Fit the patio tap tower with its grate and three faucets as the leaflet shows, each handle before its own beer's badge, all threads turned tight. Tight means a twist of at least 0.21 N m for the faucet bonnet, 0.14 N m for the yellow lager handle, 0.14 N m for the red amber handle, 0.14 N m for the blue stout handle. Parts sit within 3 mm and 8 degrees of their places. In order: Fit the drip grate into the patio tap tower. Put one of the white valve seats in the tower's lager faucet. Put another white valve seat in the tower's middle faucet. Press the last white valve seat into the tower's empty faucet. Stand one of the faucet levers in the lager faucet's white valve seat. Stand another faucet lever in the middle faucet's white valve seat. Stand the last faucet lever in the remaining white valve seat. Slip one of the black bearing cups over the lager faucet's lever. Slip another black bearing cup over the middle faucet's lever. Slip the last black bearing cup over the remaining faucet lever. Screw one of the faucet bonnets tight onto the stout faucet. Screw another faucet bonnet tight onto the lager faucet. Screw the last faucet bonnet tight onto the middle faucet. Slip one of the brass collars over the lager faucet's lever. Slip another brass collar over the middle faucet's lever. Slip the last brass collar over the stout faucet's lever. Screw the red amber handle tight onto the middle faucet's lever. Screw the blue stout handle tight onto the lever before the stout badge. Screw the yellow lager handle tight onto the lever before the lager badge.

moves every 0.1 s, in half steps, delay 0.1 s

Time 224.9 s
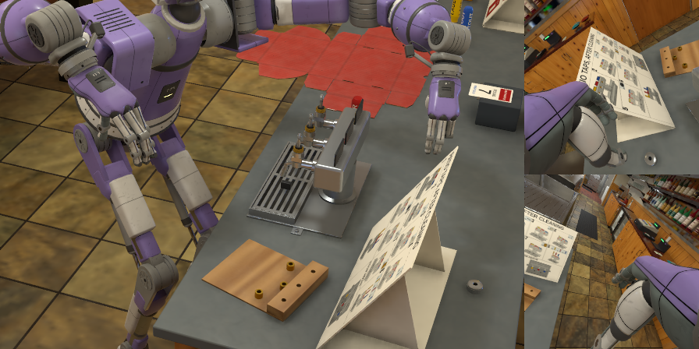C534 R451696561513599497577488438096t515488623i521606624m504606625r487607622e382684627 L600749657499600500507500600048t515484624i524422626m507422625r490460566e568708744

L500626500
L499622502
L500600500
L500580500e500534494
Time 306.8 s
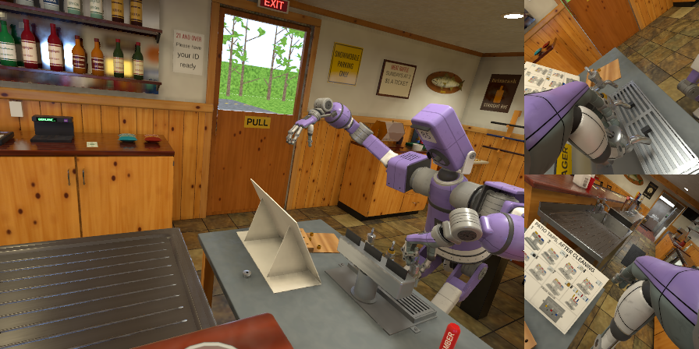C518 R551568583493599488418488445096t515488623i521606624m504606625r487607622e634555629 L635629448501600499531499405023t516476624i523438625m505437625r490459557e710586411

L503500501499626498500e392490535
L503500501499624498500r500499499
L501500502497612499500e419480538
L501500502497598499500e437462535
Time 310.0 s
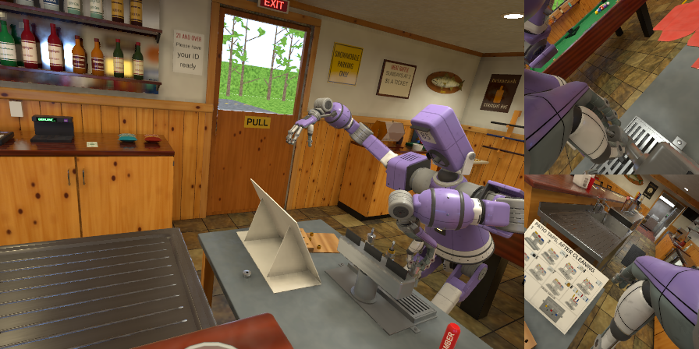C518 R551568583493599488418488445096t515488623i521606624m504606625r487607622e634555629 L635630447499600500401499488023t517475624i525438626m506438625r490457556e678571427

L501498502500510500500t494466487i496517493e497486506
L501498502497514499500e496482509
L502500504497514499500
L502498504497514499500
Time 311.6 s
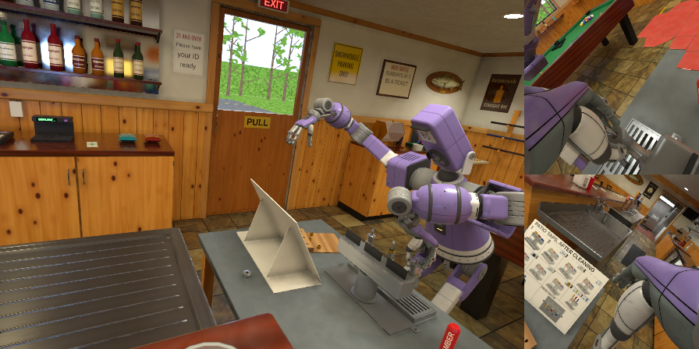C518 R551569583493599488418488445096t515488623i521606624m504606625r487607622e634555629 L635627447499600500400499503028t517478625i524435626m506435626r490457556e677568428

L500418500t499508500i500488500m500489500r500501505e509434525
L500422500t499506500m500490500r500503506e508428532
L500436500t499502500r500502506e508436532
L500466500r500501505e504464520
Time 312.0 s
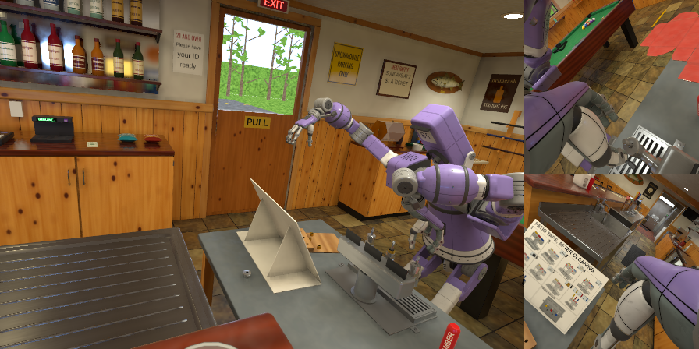C518 R551568583493599488418488445096t515488623i521606624m504606625r487607622e634555629 L635612447499600499400499503046t516485625i524424626m506424626r490459561e679556432

L499486498e501484511
Lr500500502
hold
R500498500 L500498500
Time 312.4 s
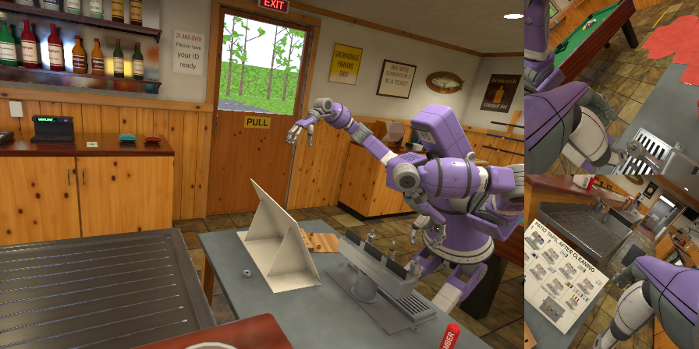C518 R551569583493599488418488445096t515488623i521606624m504606625r487607622e634556629 L635609447499600499400499503047t515484625i524423626m506423626r490460565e680552435

R501490502e501492502 L501490502e500492500
R503476501e501480502 L501478502e502478504
R503460501e503464501 L500462500e504462507
R503450501e504452498 L500450500e505452509
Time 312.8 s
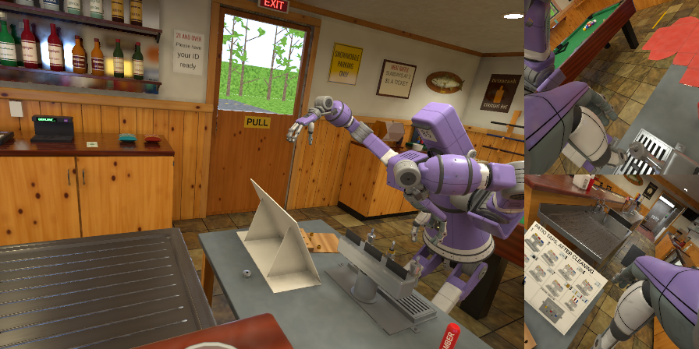C518 R551565583493599488418487445096t515488623i521606624m504606625r487607622e634554629 L636606447499600499400499503047t515484625i524423626m506423626r490460566e680550435

R501436502499500503500e504442495 L500436500e506446511
R500440500e504444495 L500440500498500501500e506446511
R502448499e505448497 L502448499e505450509
R500454500e504450498 L502454499e505454509
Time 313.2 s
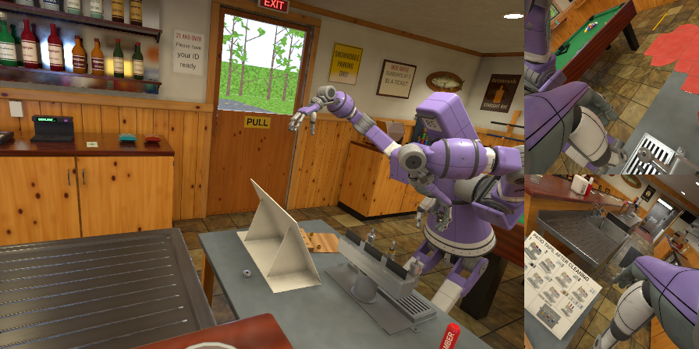C518 R551553583492599488418486445096t515488623i521606624m504606625r487607622e635543628 L636594447498600499400498503047t515484625i524423626m506423626r490460566e681539437

R501450502e505448497 L500452500e505452509
R500452500e505446497 L500454500e504452512
R500458500e506450499 L500458500e504454512
R500460500e505450497 L500458500e502456512
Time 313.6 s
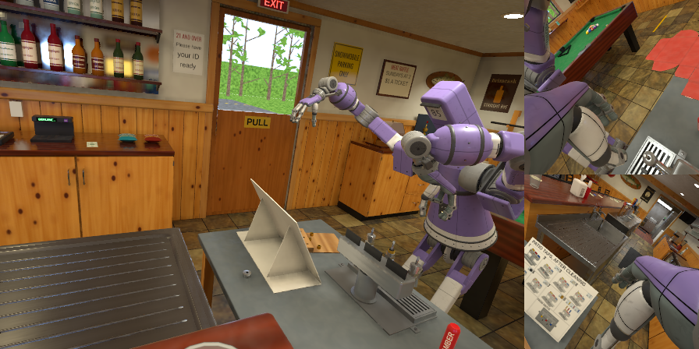C518 R551543583492599488418486445096t515488623i521606624m504606625r487607622e636532627 L636584447498600498400498503047t515484625i524423626m506423626r490460566e681529440

R497464499e504452498 L498462501e500458513
R496480497501500497500e503456501 L498476501502500499500e499462514
R495498498 L497498499e496482509
R495506498
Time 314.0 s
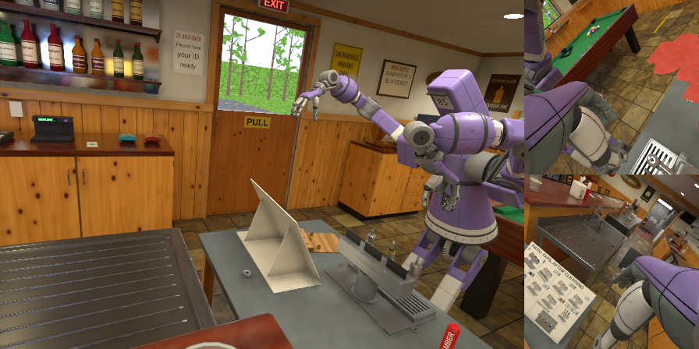C518 R551537583493599488418487445096t515488623i521606624m504606625r487607622e637522627 L636577447499600499400499503047t515484625i524423626m506423626r490460566e681521442

hold
hold
L503496501500500500500
R503496501500504500500
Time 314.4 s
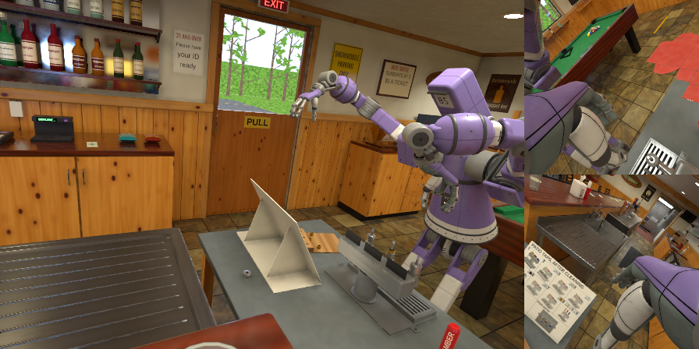C518 R551538583493599488418488445096t515488623i521606624m504606625r487607622e637522627 L635579447499600499400499503047t515484625i524423626m506423626r490460566e681520443

R500498500500532500500
R502498499500566500500
R503498496500586500500
R503496496501592502500
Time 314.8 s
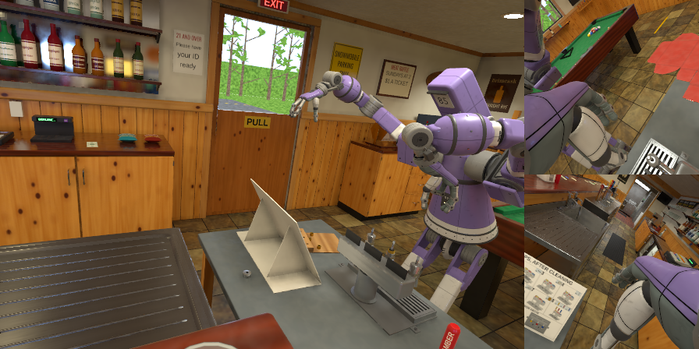C518 R551538583490599491405488471096t515488623i521606624m504606625r487607622e639519628 L635579447499600499400499503047t515484625i524423626m506423626r490460566e681521443

R501498497500592500500 L499498498
R499498498500592500500
R499500498500592500500e483454425
R501500497501592502500e461482426
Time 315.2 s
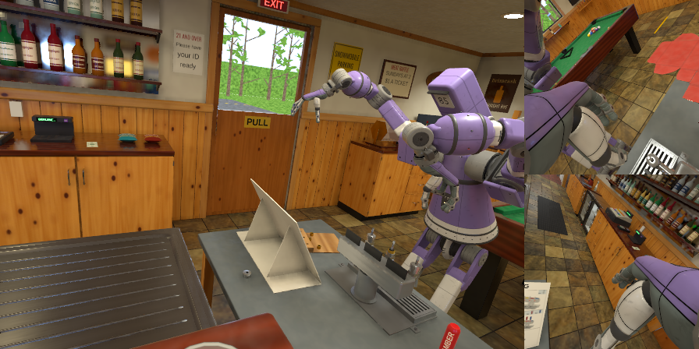C518 R551538583487599499407488534096t515488623i521606624m504606625r488607622e643507619 L635578447499600499400499503047t515484625i524423626m506423626r490460566e681520443

R498500496501592502500e444506423
R498500496500590500500e439514415
R498500496499580498500e444516414
R501500497499564498500
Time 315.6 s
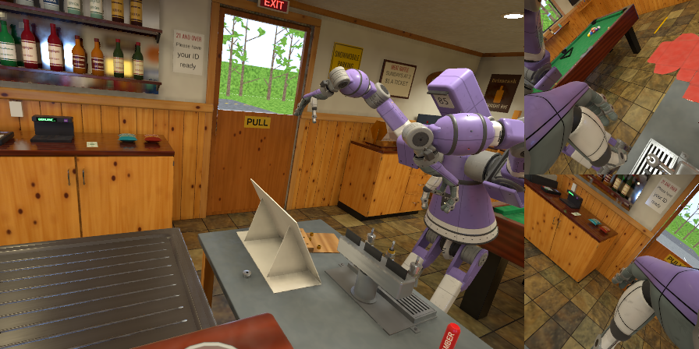C518 R550538583487599507445487583096t515488623i521606624m504606625r488607622e633506603 L635578447499600499400499503047t515484625i524423626m506423626r490460566e681521443

R502504499501540497500
R502500499502516499500
hold
R500500500500500500500
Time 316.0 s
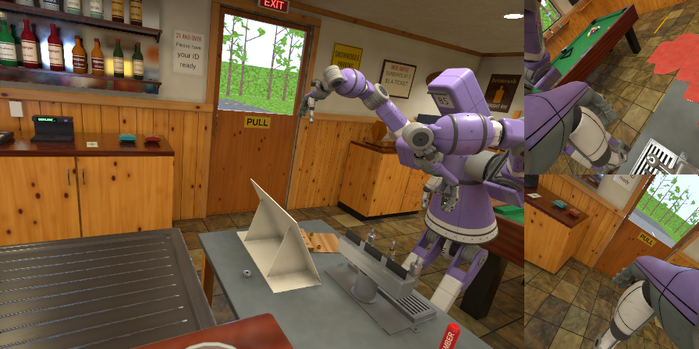C518 R551538582490599510466487593096t515488623i521606624m504606625r488607622e628507592 L635578447499600499400499503047t515484625i524423626m506423626r490460566e681521443

R500500500
hold
hold
B500498500
B500495500
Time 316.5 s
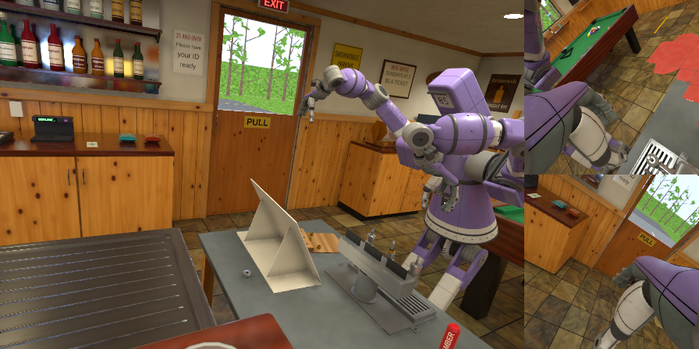C518 R551538582490599510466487593096t515488623i521606624m504606625r488607622e628507592 L635578447499600499400499503047t515484625i524423626m506423626r490460566e681521443

B500492500
B500490500
B500488500
B500486500
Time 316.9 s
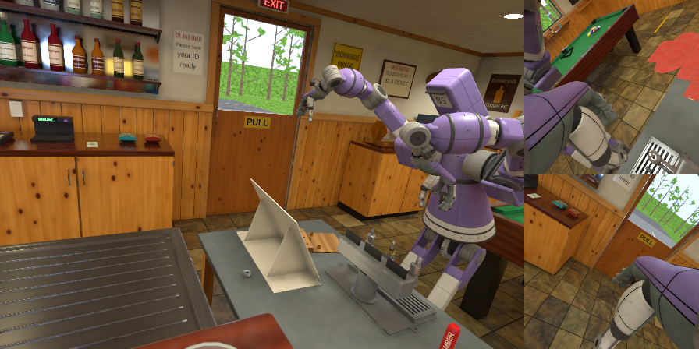C518 R549538585490599510466487593096t515488623i521606624m504606625r488607622e627507595 L634578449499600499400499503047t515484625i524423626m506423626r490460566e680521445

R500500500 B500484500
B500482500
B500480500
B500478500
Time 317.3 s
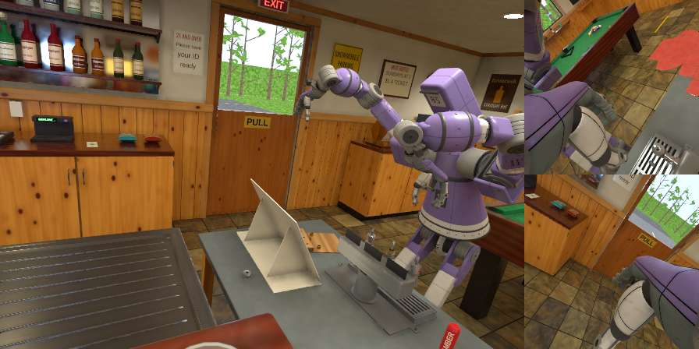C518 R547538590490599510466487593096t515488623i521606624m504606625r488607622e624507600 L631578455499600499400499503047t515484625i524423626m506423626r490460566e677521451

B500477500
B500475500
B500473500
B500471500
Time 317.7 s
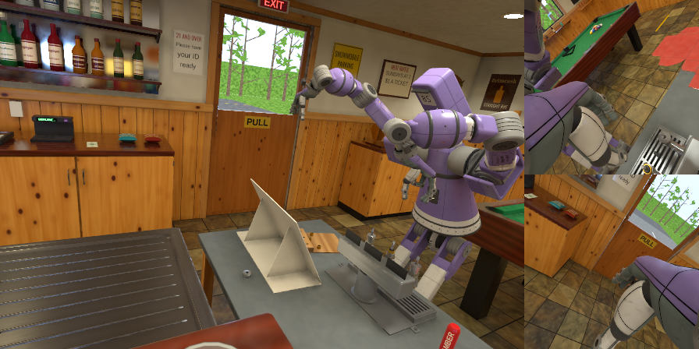C518 R542538599490599510466487593096t515488623i521606624m504606625r488607622e619507609 L627578463499600499400499503047t515484625i524423626m506423626r490460566e673520459

B500469500
B500467500
B500466500
B500465500
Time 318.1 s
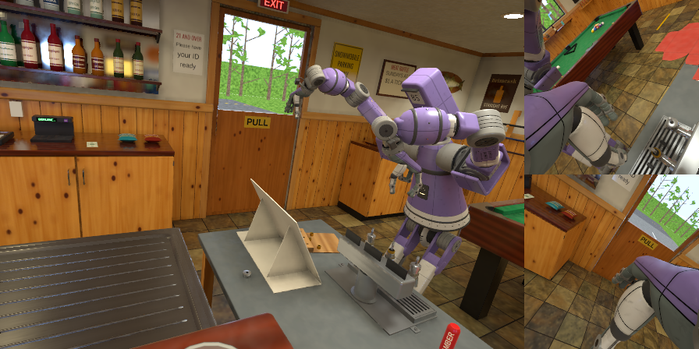C518 R537538610490599510466487593096t515488623i521606624m504606625r488607622e614507620 L621578475499600499400499503047t515484625i524423626m506423626r490460566e667520470

B500464500
B499463500
B499461500
B500460500
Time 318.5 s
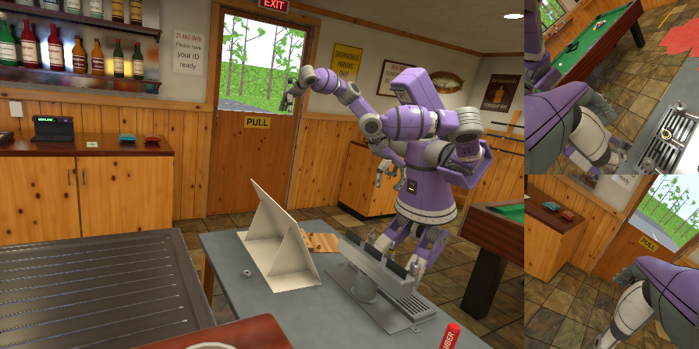C518 R530538623490599510466487593096t515488623i521606624m504606625r488607622e607507633 L615578488499600499400499503047t515484625i524423626m506423626r490460566e661520484

B500460500
B500459500
B500458500
B500458500
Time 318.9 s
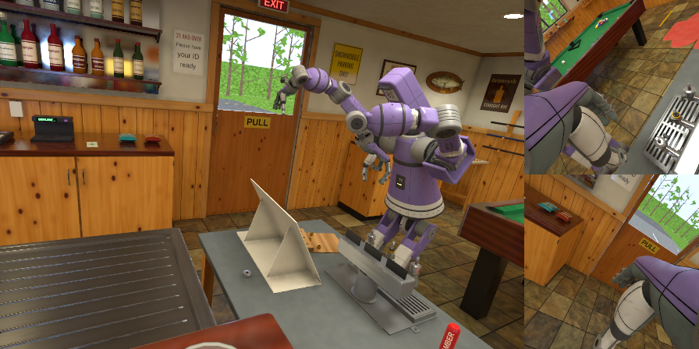C518 R523538638490599510466487593096t515488623i521606624m504606625r488607622e600507648 L607578503499600499400499503047t515484625i524423626m506423626r490460566e653521498

B500457500
B500456500
B500456500
B500456500
